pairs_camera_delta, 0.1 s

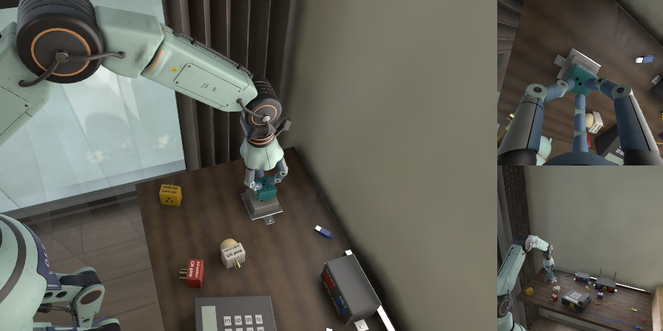R 36 32 935, 7 60 79, 35 73 -59, 22, tips 0 -19 147, 16 9 147, -16 9 146. Base. Camera 847, 4 -63 -78

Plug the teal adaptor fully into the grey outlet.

position x=+0 y=+1 z=+3 rotation rx=-0.8 ry=-2.9 rz=+2.3 grip=+1 thumb thumb_x=+0 thumb_y=+0 thumb_z=+0 index index_x=+0 index_y=+0 index_z=+0 middle middle_x=+0 middle_y=+1 middle_z=+0 | base forward=+0 left=+0 turn_left=+0.0
